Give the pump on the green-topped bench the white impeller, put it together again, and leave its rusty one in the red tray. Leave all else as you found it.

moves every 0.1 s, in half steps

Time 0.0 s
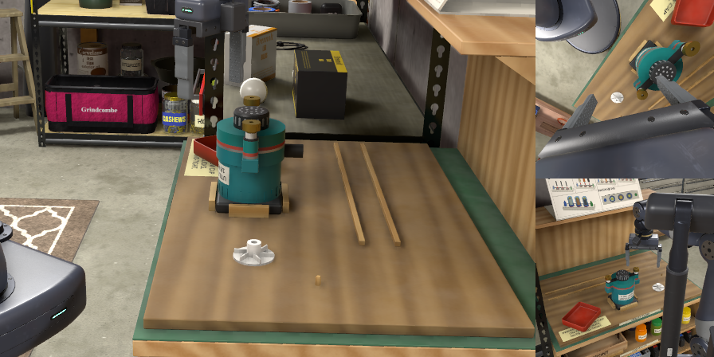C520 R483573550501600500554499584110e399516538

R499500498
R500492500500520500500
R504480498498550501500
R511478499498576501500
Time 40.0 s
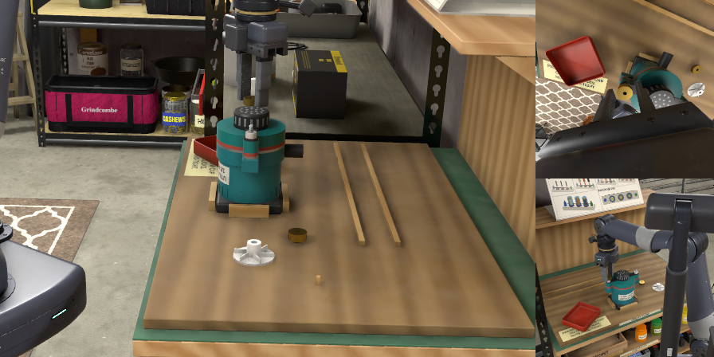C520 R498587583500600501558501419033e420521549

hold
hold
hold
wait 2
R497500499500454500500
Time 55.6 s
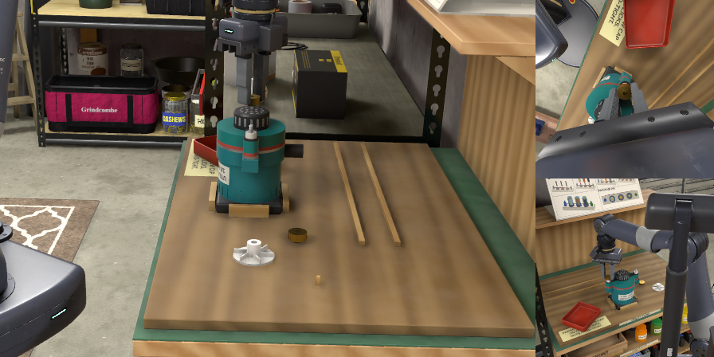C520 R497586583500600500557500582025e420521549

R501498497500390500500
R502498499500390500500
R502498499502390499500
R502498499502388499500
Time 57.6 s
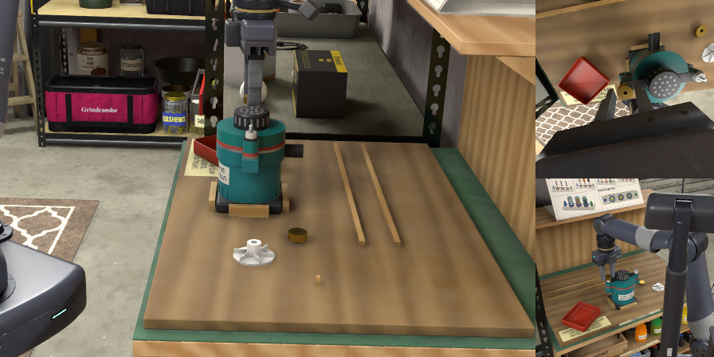C520 R497586583500600500517500401035e420521549

R499498498500496500500
hold
hold
hold
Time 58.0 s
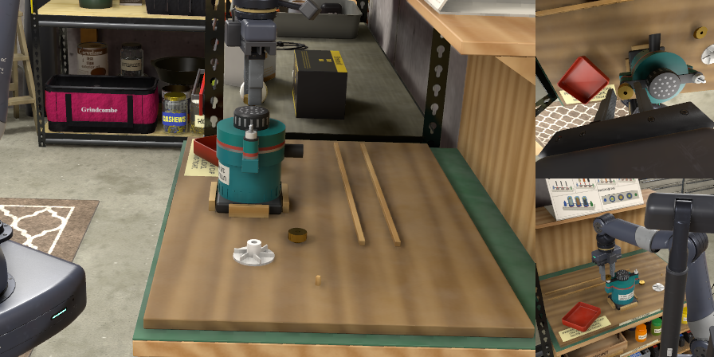C520 R498586583500600500517500402035e420521549

R499500498500548500500
R499500498500594500500
R499498498499608498500
R496498497499608498500
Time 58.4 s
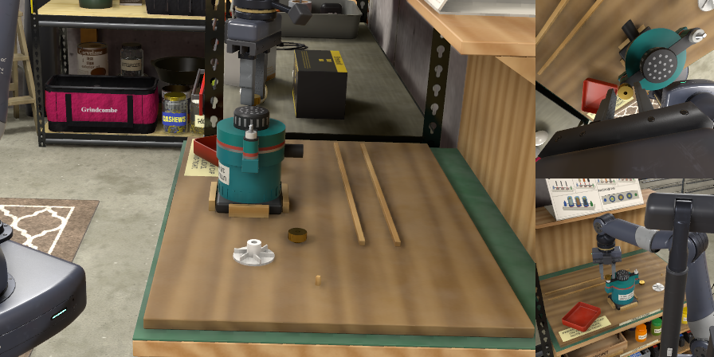C520 R498586583500600500464500407035e420521549

R497498499500610500500
R499500498500610500500
R499500498500610500500
R497498499500610500500
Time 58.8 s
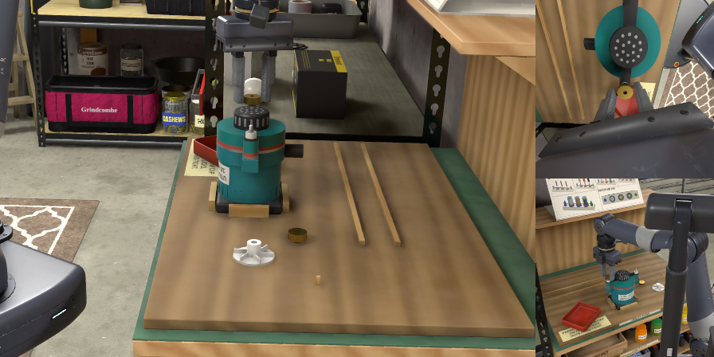C520 R497586583500600501404500474035e420521549

R499498498500610500500
R499500498497610499500
R499500498498612501500
R497498499500610500500
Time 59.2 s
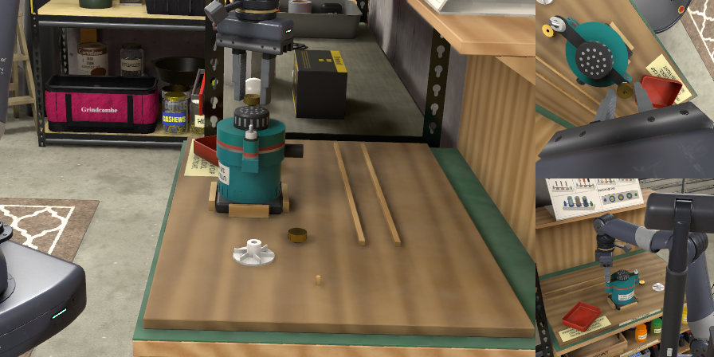C520 R498586583500600500416500554035e420521549

R499498498499610498500
R497498499499610498500
R497498499500610500500
R499498498500610500500
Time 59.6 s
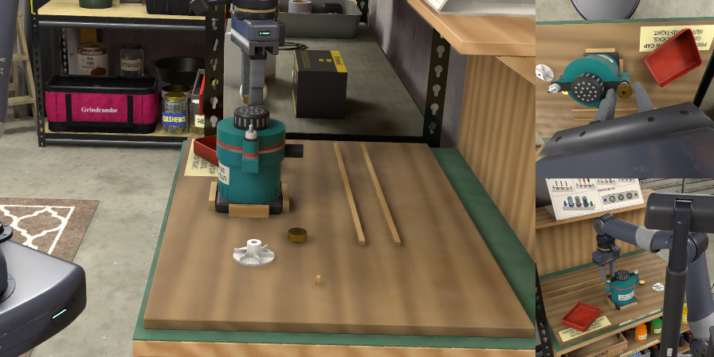C520 R497586583500600500483500598035e420521549

R499500498500610500500
R499500498500610500500
R499498498500612500500
R499498498499610498500
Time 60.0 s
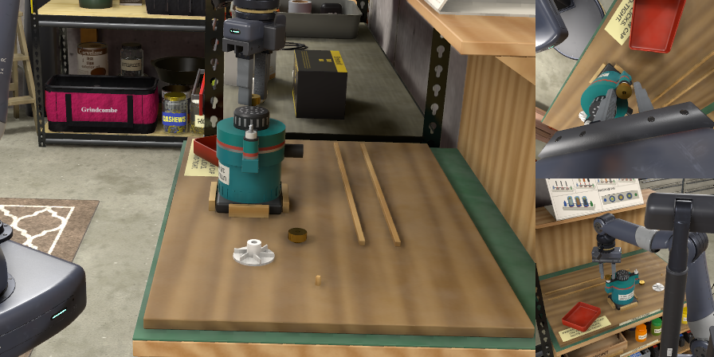C520 R498586583500600500561500579035e420521549

R497498499499610498500
R497498499500610500500
R499500498500610500500
R499500498500610500500
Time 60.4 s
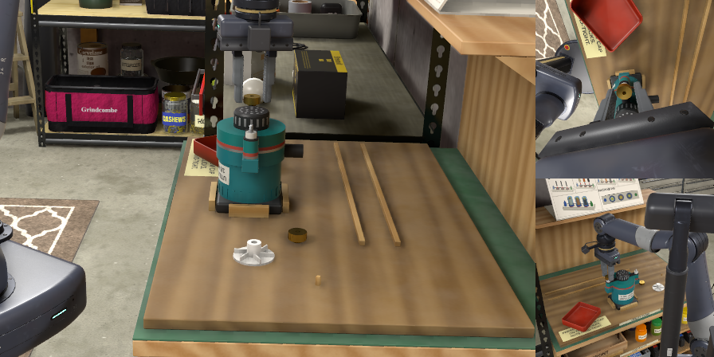C520 R498586583500600500598500519035e420521549

R497498499499610498500
R497498499499610498500
R499500498500612500500
R499500498500604500500
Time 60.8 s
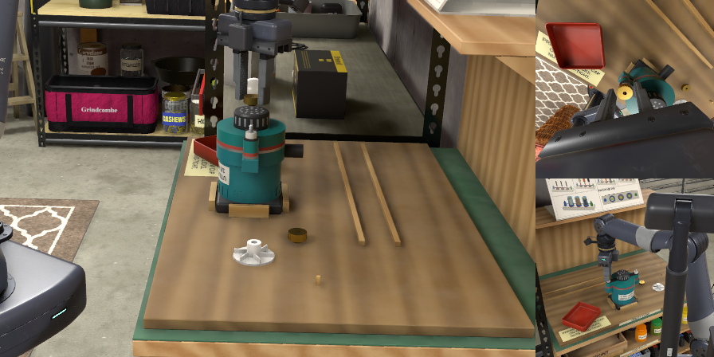C520 R498586583500600501574500433035e420521549

R499498498500564500500
hold
hold
R497500499500500500483
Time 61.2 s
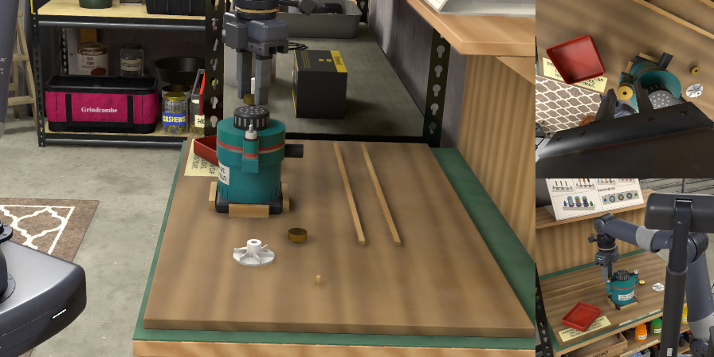C520 R498586583500600501560500420035e420521549

hold
hold
hold
hold
R499498498
R499498498500500500490
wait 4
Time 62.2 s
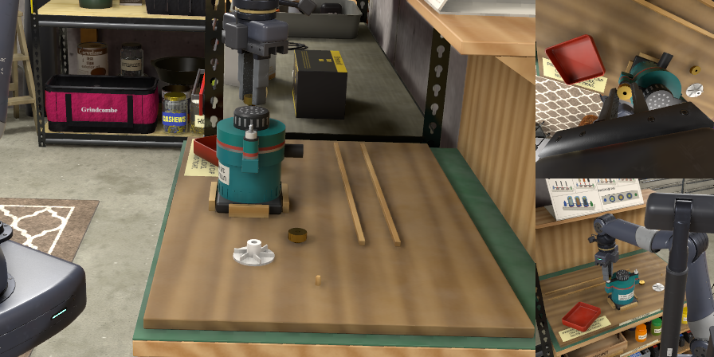C520 R497586583500600500560500420025e420521549

R499498498500454500500
R499498498500408500500
R499498498500390500500
R499498498500388500500
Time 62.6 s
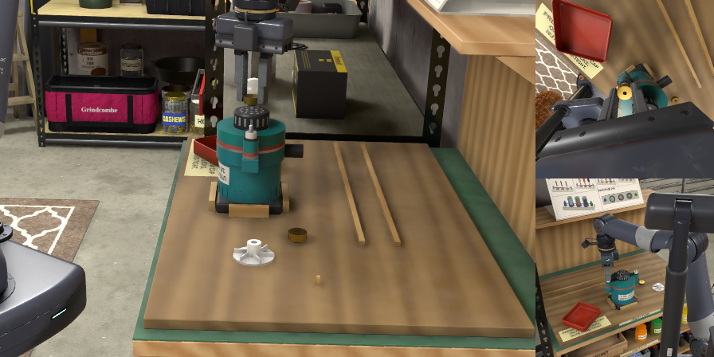C520 R497586583500600500596500473025e420521549

R499498498501390502500
R499498498501390502500
R499498498503390501500
R499498498503390501500
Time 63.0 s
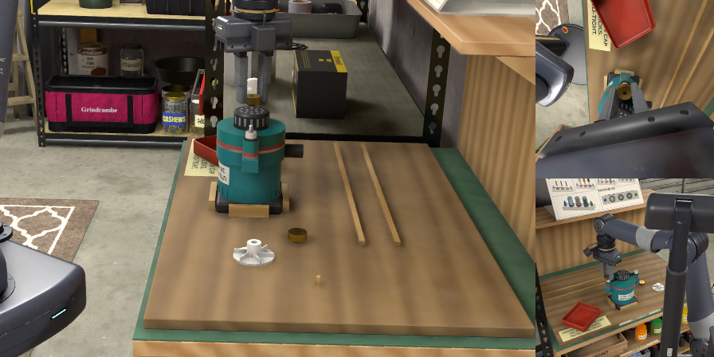C520 R497586583500600500585500552025e420521549

R499498498500390500500
R499498498500390500500
R501498497500390500500
R502498499500388500500
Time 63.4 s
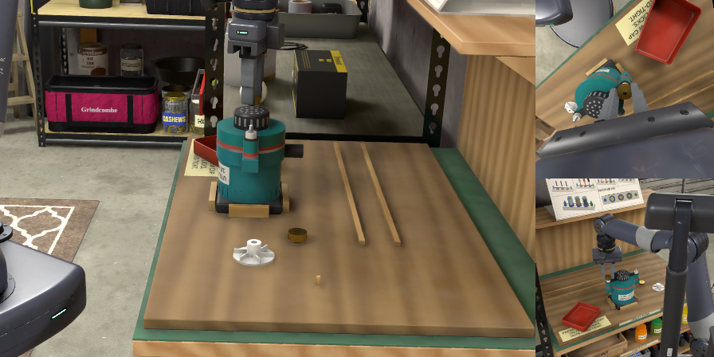C520 R497586583500600500519500598025e420521549

R502498499503388501500
R500498500503390501500
R500498500502390499500
R500498500502388499500
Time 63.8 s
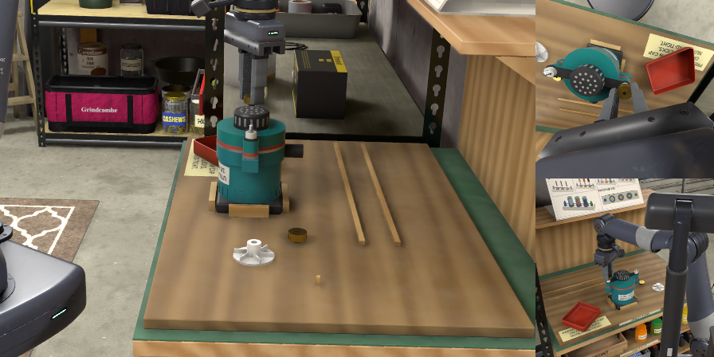C520 R497586583500600500441500581025e420521549

R500498500502388499500
R500498500503390501500
R500498500503390501500
R500498500503390501500
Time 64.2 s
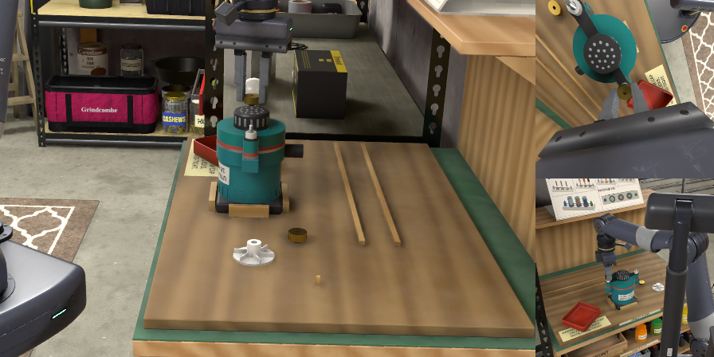C520 R497586583500600500401500510025e420521549

R500498500501390502500
R500498500500390500500
R498498501502390499500
R498498501503388501500
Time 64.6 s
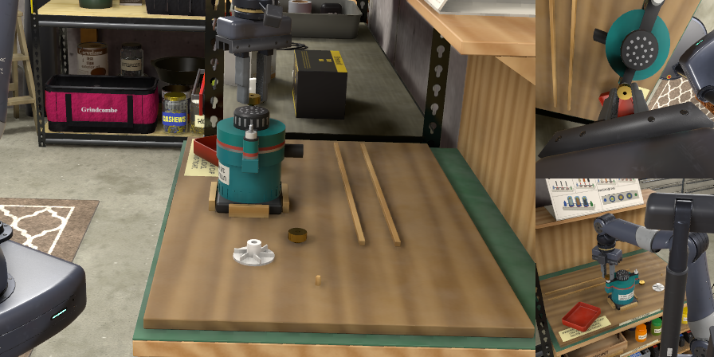C520 R497586583500600500425500434025e420521549

R498498501501390502500
R498498501501390502500
R498498501502390499500
R498498501502398499510
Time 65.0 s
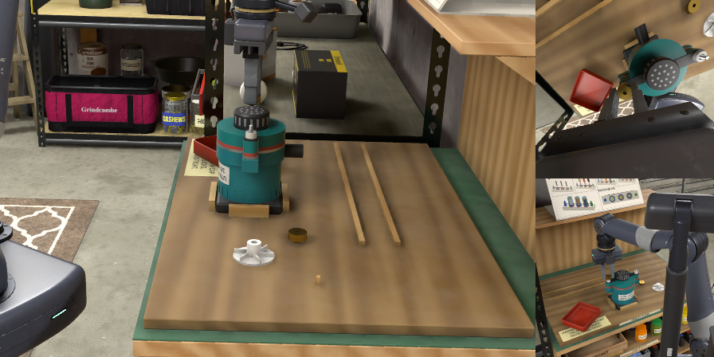C520 R497586583500600500497500400025e420521549

R497498499500436500500
R497498499501476502500
R499498498
hold
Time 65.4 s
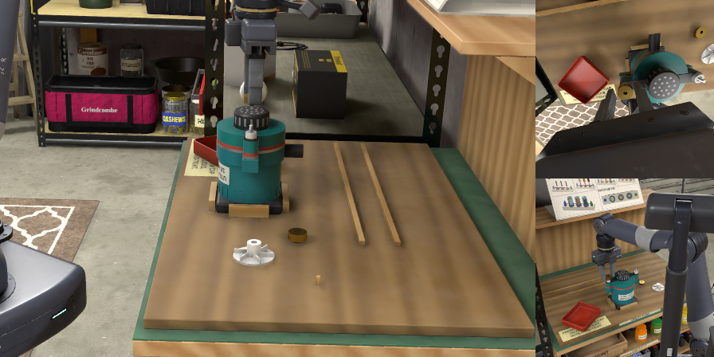C520 R498586583500600500517500401035e420522549

hold
hold
R497498499499544498500
R497498499499586498500
R499498498500600500500
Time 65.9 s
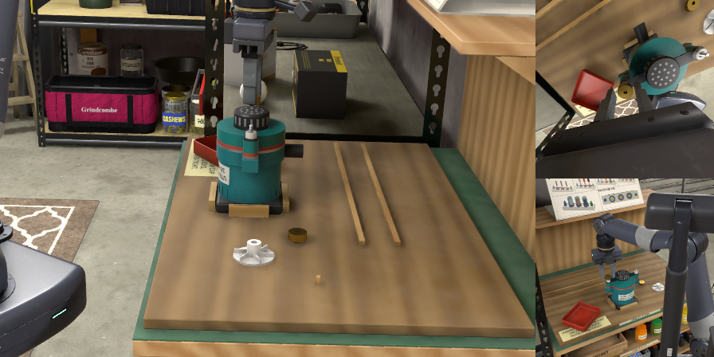C520 R497586583500600500476500403035e420521549

R499500498500602500500
R499500498500604500500
R496498497499602498500
R498498496499602498500
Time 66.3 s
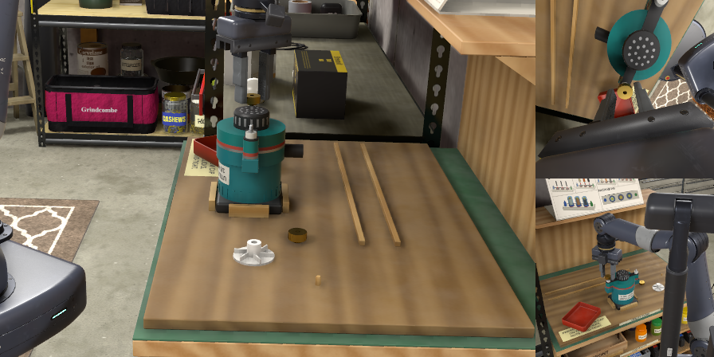C520 R497586583500600500415500447035e420521549

R497500499500604500500
R499500498500602500500
R499500498500602500500
R499498498500602500500
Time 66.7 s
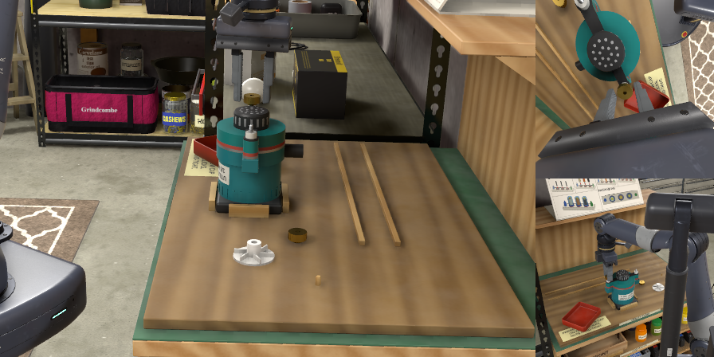C520 R497586583500600501402500521035e420521549

R497498499500602500500
R497500499500602500500
R499500498500602500500
R499498498498604501500
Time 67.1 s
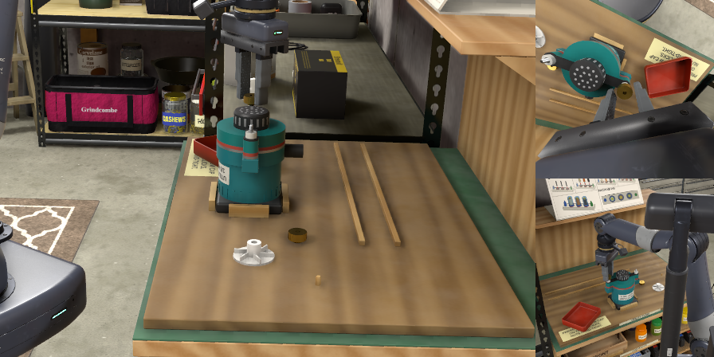C520 R497586583500600501445499583035e420521549

R499498498498596501500
R497500499500560500500
hold
hold
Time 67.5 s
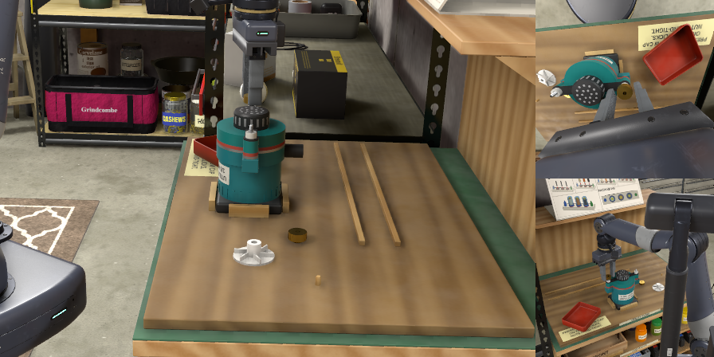C520 R497586583500600500478499598035e420521549

R499498498500500500483
hold
hold
hold
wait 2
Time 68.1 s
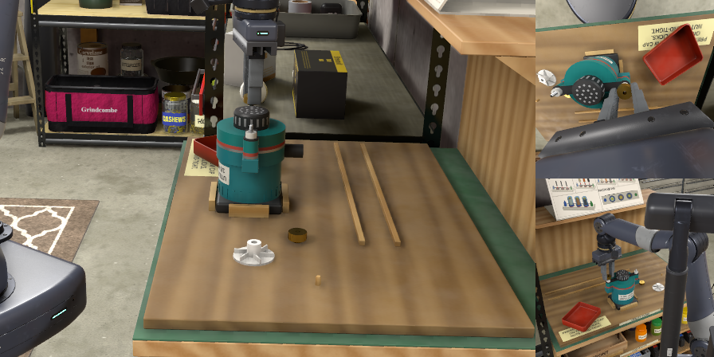C520 R497586583500600500478500598025e420521549

R499498498500458500490
R499498498500418500500
R499498498502404499500
R499498498502404499500
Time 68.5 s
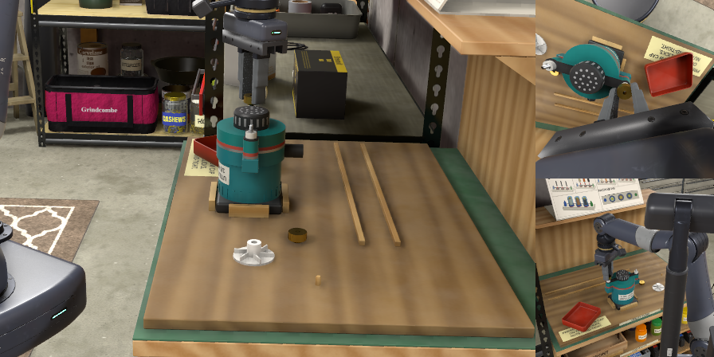C520 R497586583500600500443500582025e420521549

R499498498500402500500
R499498498500402500500
R499498498503402501500
R499498498501402502500
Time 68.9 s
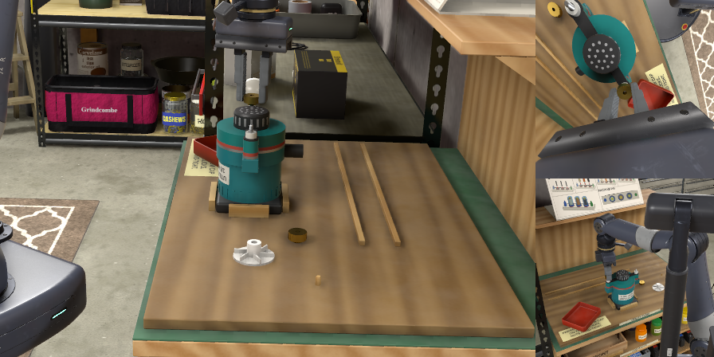C520 R497586583500600500401500513025e420521549

R499498498500402500500
R499498498501402502500
R499498498501404502500
R499498498500402500500
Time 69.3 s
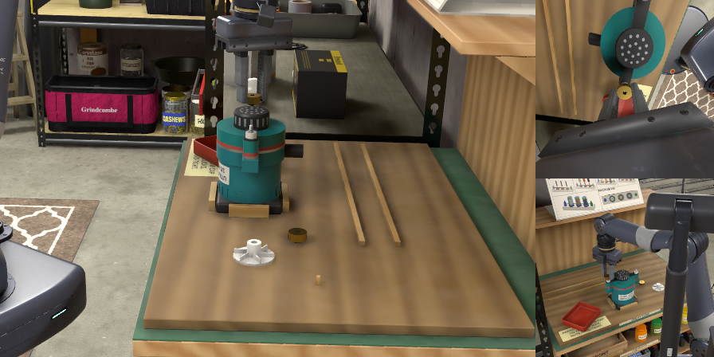C520 R497586583500600500417500444025e420521549

R499498498500402500500
R499498498501402502500
R499498498501402502500
R499498498500410500500
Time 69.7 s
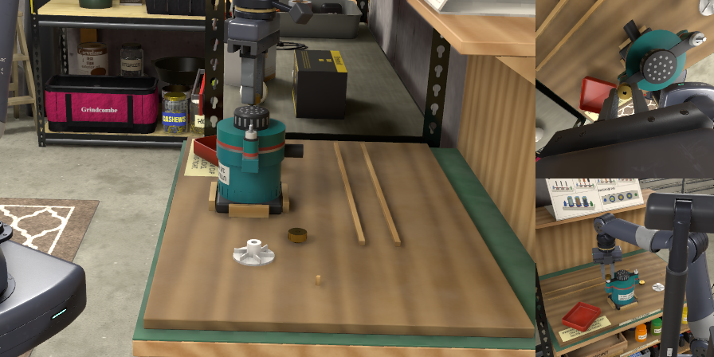C520 R497586583500600500476500403025e420521549

R497496499502442499500
R497492499502480499500
hold
hold
